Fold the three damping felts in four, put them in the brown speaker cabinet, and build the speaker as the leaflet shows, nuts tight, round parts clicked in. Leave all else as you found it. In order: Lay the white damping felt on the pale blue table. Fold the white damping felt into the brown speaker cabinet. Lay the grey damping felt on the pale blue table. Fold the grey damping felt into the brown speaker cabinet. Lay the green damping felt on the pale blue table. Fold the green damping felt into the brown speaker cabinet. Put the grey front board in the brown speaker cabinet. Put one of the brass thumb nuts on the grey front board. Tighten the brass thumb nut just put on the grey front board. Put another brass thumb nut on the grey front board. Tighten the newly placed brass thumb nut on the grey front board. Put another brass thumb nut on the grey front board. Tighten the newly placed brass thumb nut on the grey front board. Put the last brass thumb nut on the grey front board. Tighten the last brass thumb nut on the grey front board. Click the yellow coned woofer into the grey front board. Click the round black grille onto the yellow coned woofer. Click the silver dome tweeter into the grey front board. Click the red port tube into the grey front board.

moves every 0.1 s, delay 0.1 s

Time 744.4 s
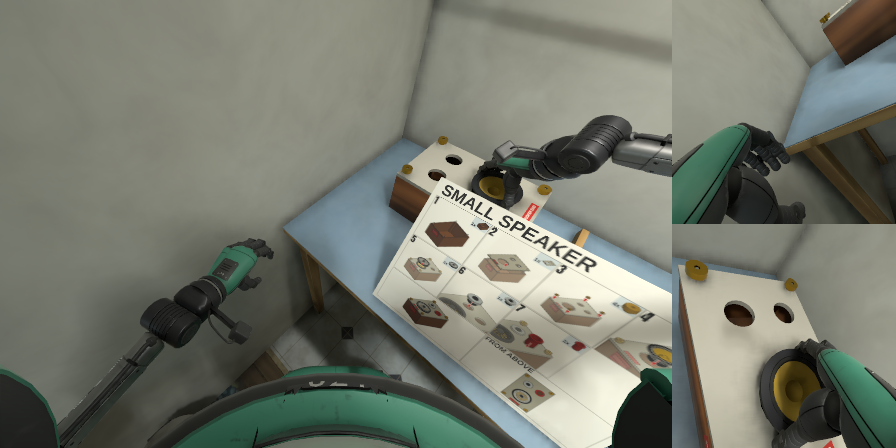C555 R591609347500599489506511599096t501513625i522631608m504629611r487629607l470623586e627532256 L459636316515591538467541415046t515483624i521423625m504423625r487423621l473421609e406588202 E500550

hold
hold
hold
R499500499t501513500i499495503m500497501r500497502
R499500498500500500500t501500500i500500501m500500501r500500501
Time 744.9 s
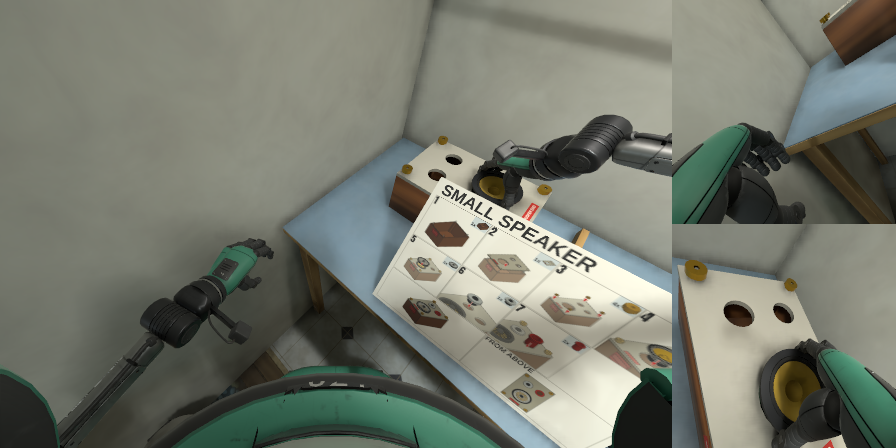C555 R591608347500599489506511599096t501513625i522631608m504629611r487629607l470623586e627532256 L459636316515591538467541415046t515483624i521423625m504423625r487423621l473421609e406588202 E500550

Rt500499500i500501499m500501499r500501499l500501499
Rt500496500i500503497m500502498r500502498l499502498
Rt499496499i500503496m500502497r500503497l499502497
Rt500493498i500503496r500503497
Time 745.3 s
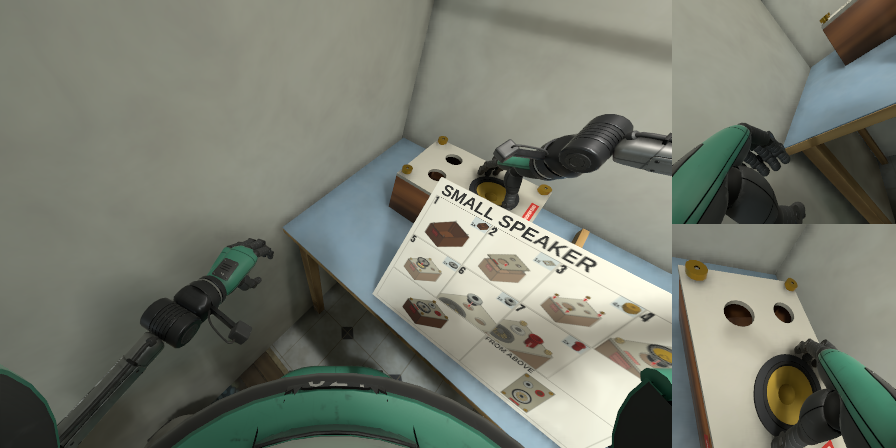C555 R591608347499599489506511599096t501512625i522631607m504630610r487629607l470624585e627532256 L459636316515591538467541415046t515483624i521423625m504423625r487423621l473421609e406588202 E500550

Rt506471491i499501499m500500499
Rt509464487i499498501r500500499
Rt510467486i499497502
Rt507480490m500499500
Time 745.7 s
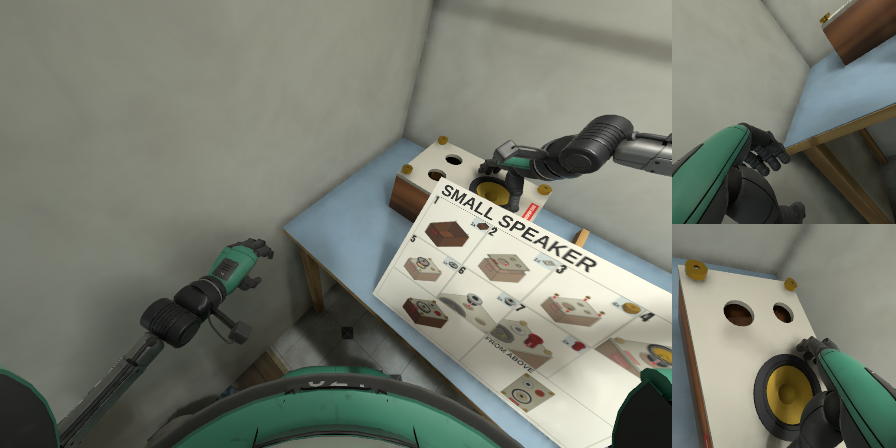C555 R591608347499599489506511599096t506486618i522633605m504631608r487632604l470623586e627532256 L459636316515591538467541415046t515483624i521423625m504423625r487423621l473421609e406588202 E500550

Rt506489492
Rt503496496i500499501r501499500
Rt502497498
hold
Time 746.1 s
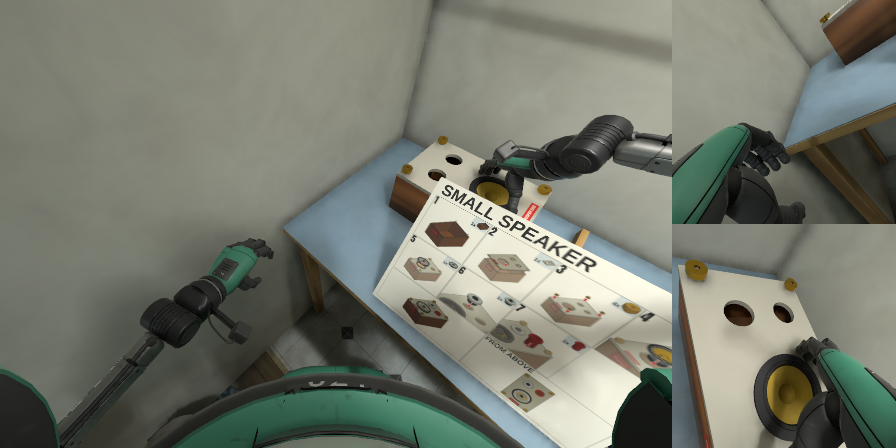C555 R591608347499599489506511599096t514465607i521630607m504630608r487631604l470623586e627532256 L459636316515591538467541415046t515483624i521423625m504423625r487423621l473421609e406588202 E500550

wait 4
R499499500t500505505i500494505m500494505r500495505l502494506
R499497500501500500500t500511509i500488509m500489509r500489510l502489511
R499495501t500512509i500487510m500488510r500489509l501488511
R499493501502500500500t500509507i500488509m500488509r500488509l500489508
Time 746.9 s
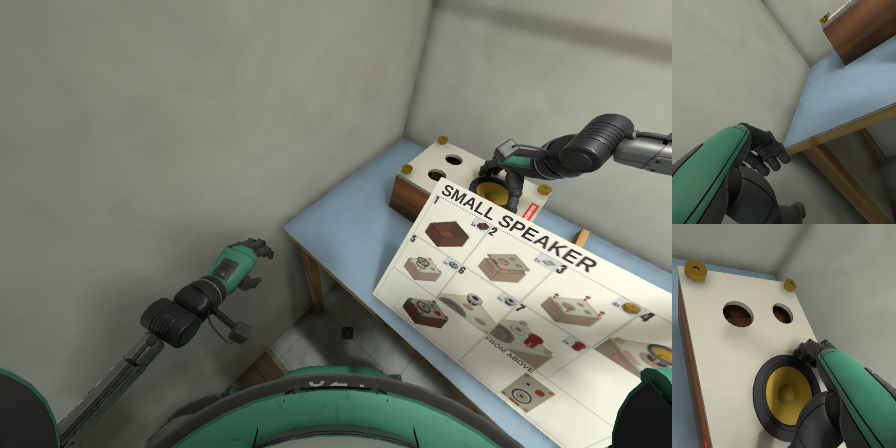C555 R591608348499599490506510599096t515468611i521624612m504626613r488626609l472616594e627532256 L459636316515591538467541415046t515483624i521423625m504423625r487423621l473421609e406588202 E500550

R500492501502500500500t500506503i500489507m500487508r500488508l500490507
R500492501502500500500t500504502i500488507m500499499r500488507l500489506
R500493502503500500500t500504502i500488505r500487504
R501495503503500499500t500505503i500487503m500506496r500487501l500495503
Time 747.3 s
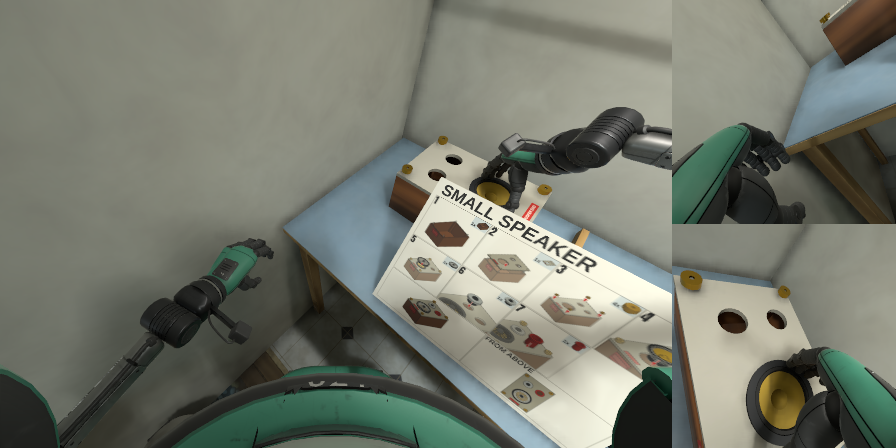C555 R591605349499600493506508600096t515479618i521610622m504613622r488610620l472602604e627532255 L459636316515591538467541415046t515483624i521423625m504423625r487423621l473421609e406588202 E500550

R501497504503500499500t500508504i500489501r499489500l500499501
R501499505504500500500t500509504i500498499r499495500
R501500505504500500500t500511503i500499499r500498500l501499501
R502500505503500500500t500510502
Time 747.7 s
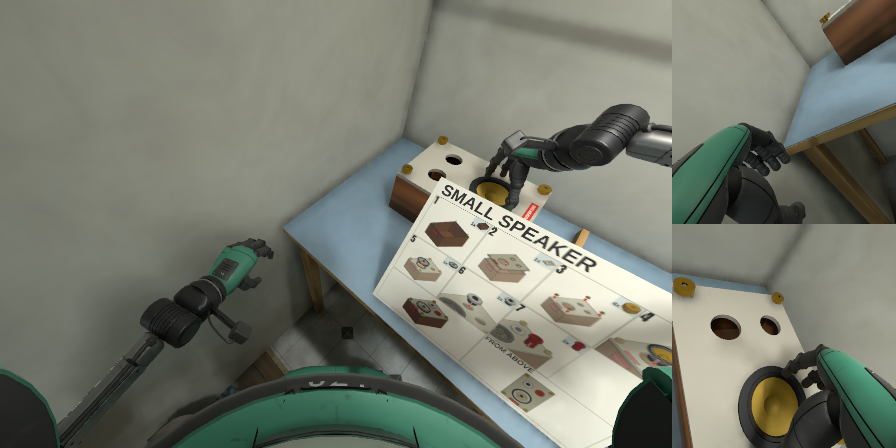C555 R592603351500600497506503600096t515487622i521596625m504619618r487596621l472598606e627532254 L459636316515591538467541415046t515483624i521423625m504423625r487423621l473421609e406588202 E500550

R500502504503500499500t500508501
R499504502i500497501m500498501r500505500l500504498
R499505500t500515502i500492501m500495502r500504500
R500504499t500501500i500501500m500496503r500499500l500499500
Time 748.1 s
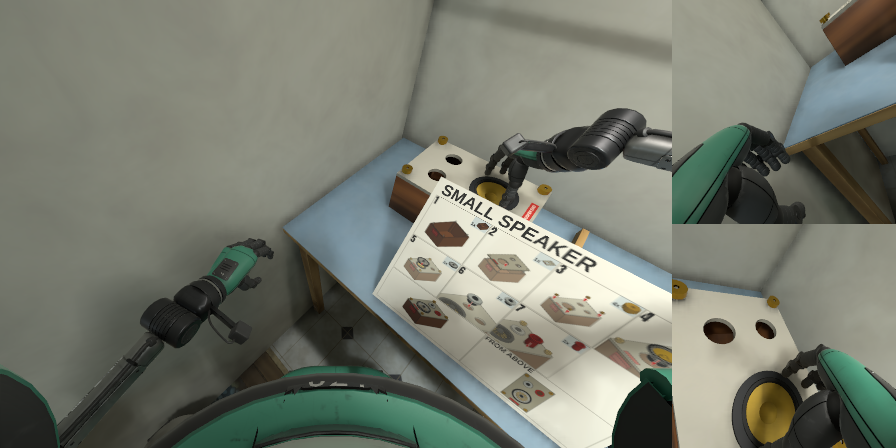C555 R593604353500600501506499600093t515498625i521594625m504618618r488597621l473597606e627532255 L459636316515591538467541415046t515483624i521423625m504423625r487423621l473421609e406588202 E500550

Rm500492505r500496500
R499501499m500490506l500498501
Ri500501500m500488504l500499501
Rm500489502
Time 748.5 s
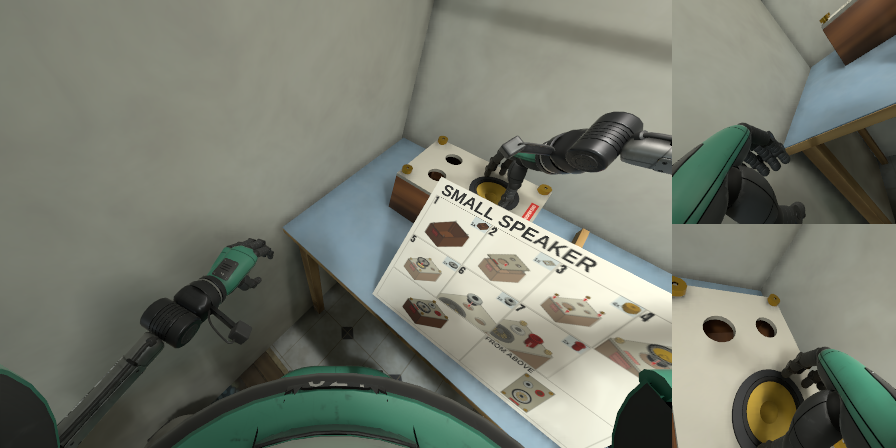C555 R593605353500600501506499600087t515500625i521595625m504609623r488596621l472597606e627532255 L459636316515591538467541415046t515483624i521423625m504423625r487423621l473421609e406588202 E500550

Rm500494500l500499500
Rm500495500
R499502498t500502500i500499500m500499500
Rt501516501i500492501m500496501
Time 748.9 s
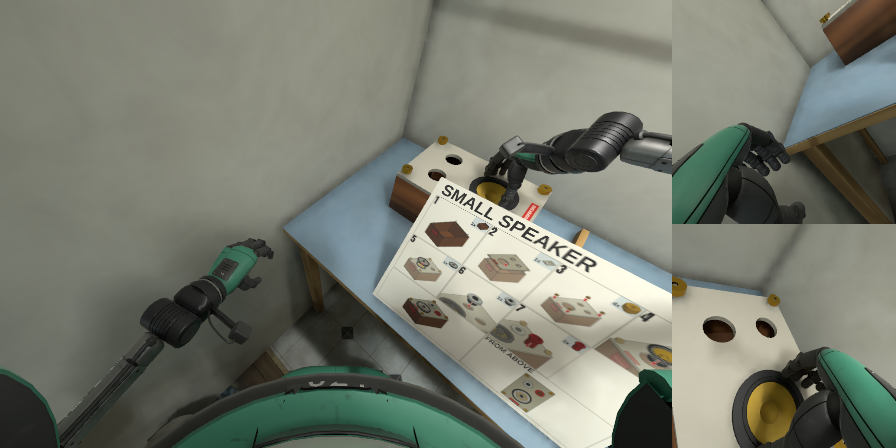C555 R593605353500600501506499600083t515499625i521595626m504599625r488595621l473594607e627532255 L459636316515591538467541415046t515483624i521423625m504423625r487423621l473421609e406588202 E500550

R498503498t500499500i500501500m500497500
R498502499i500502500
Ri500504499
hold
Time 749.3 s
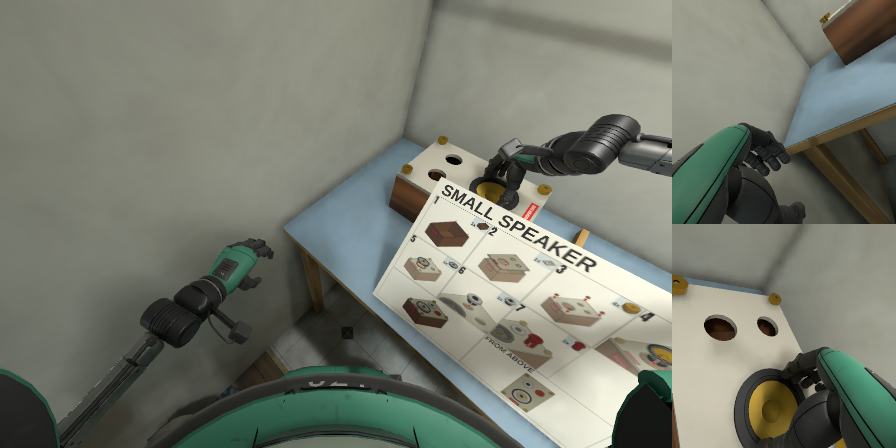C555 R593605353500600501506499600077t515502625i521594626m504595625r488595621l473593608e627532255 L459636316515591538467541415046t515483624i521423625m504423625r487423621l473421609e406588202 E500550

hold
R499501499
R499504499
R499506499
R499507499
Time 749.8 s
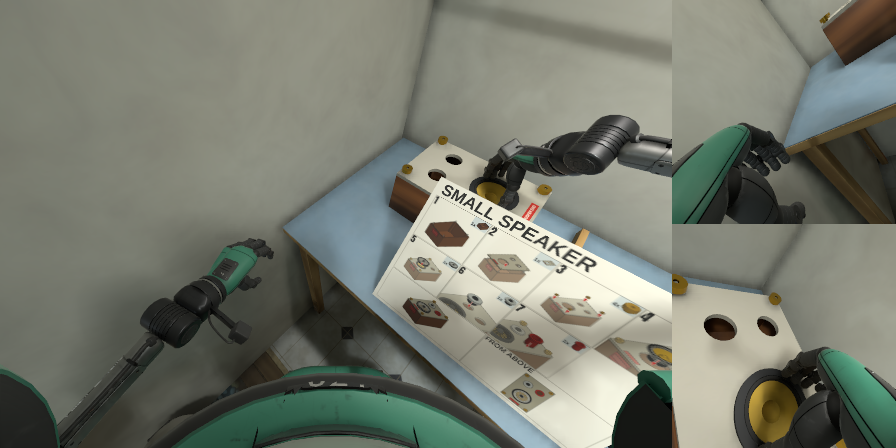C555 R593606353500600501506499600081t515499625i521595625m504595625r488595621l473593608e627532255 L459636316515591538467541415046t515483624i521423625m504423625r487423621l473421609e406588202 E500550

R499509498
R499509498
R499510498m500501501
R499511498t501501500
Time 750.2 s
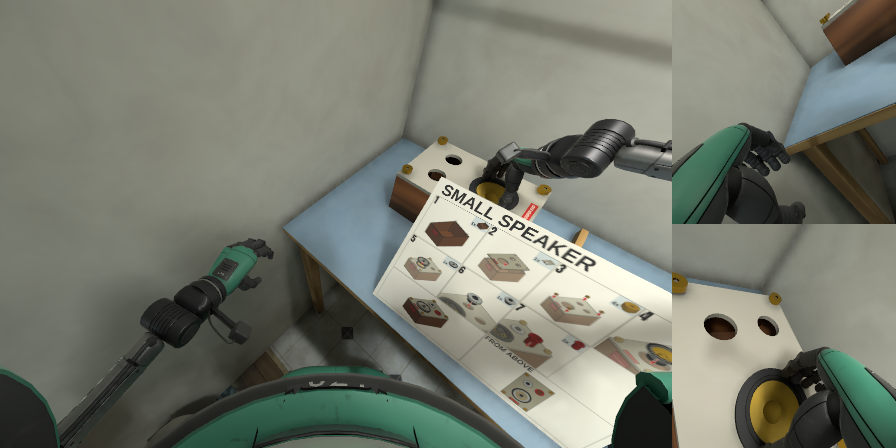C555 R593607354501600503507497600081t514498624i521595625m504594624r488595621l473593608e627533256 L460636316515591538467541415046t515483624i521423625m504423625r487423621l473421609e407588203 E500550

R499511498
Rm500502502
R499512498
Rt502502500
R499512497498500501500t502503500m501503502
hold
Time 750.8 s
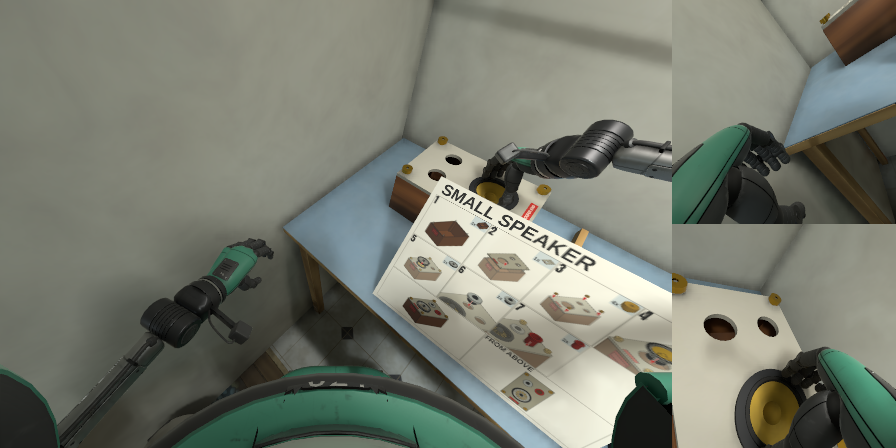C555 R593607354501600503507497600082t514497624i521595625m504593625r488595621l473593608e627533256 L460636316515591538467541415046t515483624i521423625m504423625r487423621l473421609e407588203 E500550

Rt502504501m501504502
R499513498
hold
Rm501504501
Rm501505501
Rt503504501
hold
Rt503505501
R499515498m501505502
R499517499
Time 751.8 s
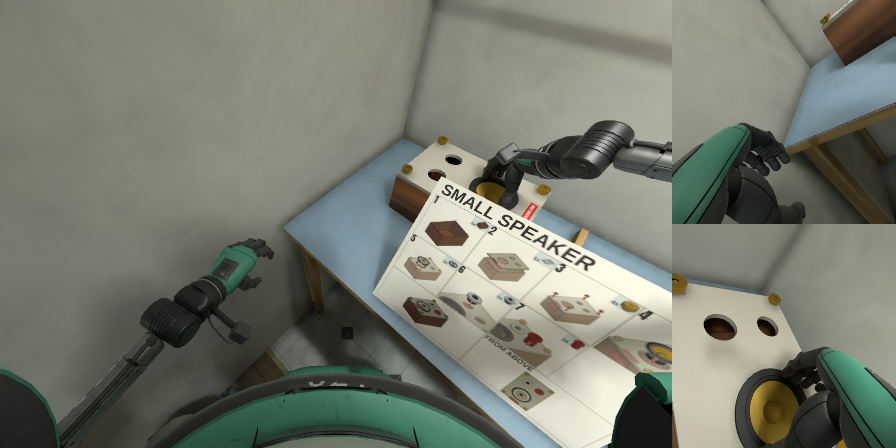C555 R593607354500600504507496600081t515498624i521595625m504594625r488595621l473593608e627533256 L460636316515591538467541415046t515483624i521423625m504423625r487423621l473421609e407588203 E500550

R499519498m501506502
R499520498
Rt503506501
Rm501507501
R499521498
Rt504506501
hold
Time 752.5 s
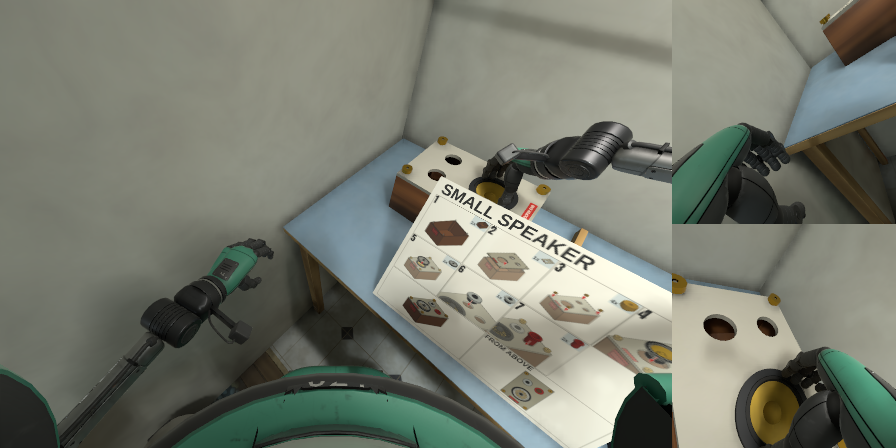C555 R593607355501600504507496600082t514498624i521595625m504594625r488595621l473593608e627533257 L460636317515591538467541415046t515483624i521423625m504423625r487423621l473421609e407588204 E500550

Rt504507501m501508502
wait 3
Rt505507502
Rm501508502
hold
Rt505507501m502509502
hold
R500504502499500500500t505508501
R500508501498500501500
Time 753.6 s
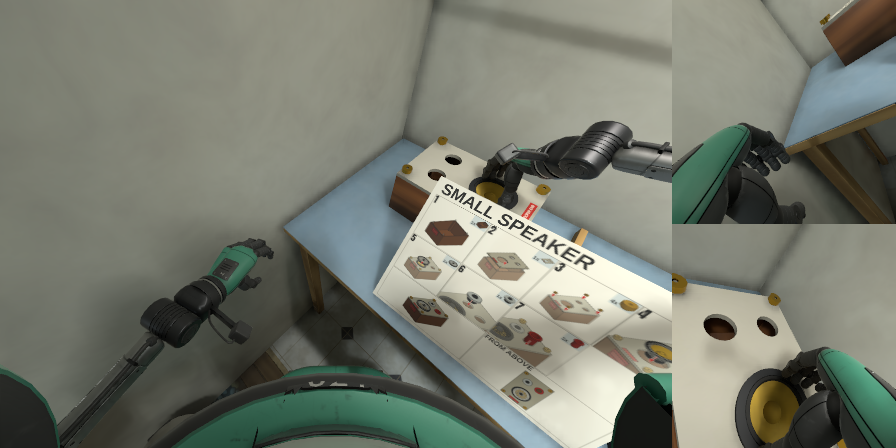C555 R594607355501600504507496600081t515499625i521595625m504595625r488595621l473593608e627533257 L460636317515591538467541415046t515483624i521423625m504423625r487423621l473421609e407588204 E500550

R499510500498500501500
R499500497497500501500t500513501i500494501m499499499r500497500l499500500
R499490497t500526500i500486501m499492499
R500480500498500501500t500538496i500479500m499486499
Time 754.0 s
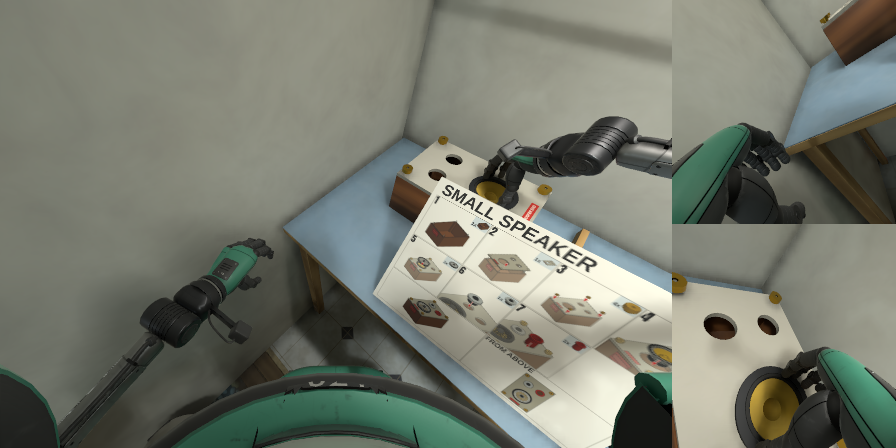C555 R594606353500600500507500600077t517505625i521592626m505602626r488594621l473592608e627533256 L460636316515591538467541415046t515483624i521423625m504423625r487423621l473421609e406588202 E500550

R500476500498499500500t500527496i500486500m499487499r500502500l500505498
R500480499498500500500t498476500i500514500m499500500
R499488498t498465502i500519500
R499495499499500500500m500505500
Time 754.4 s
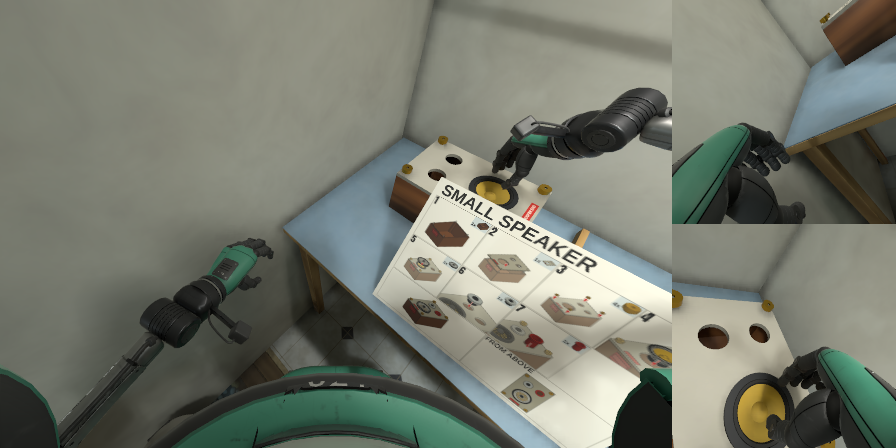C555 R594597353499600498507502600056t516518625i521586627m504592626r488595621l473596607e627532254 L459636316515591538467541415046t515483624i521423625m504423625r487423621l473421609e406588202 E500550

hold
hold
hold
hold
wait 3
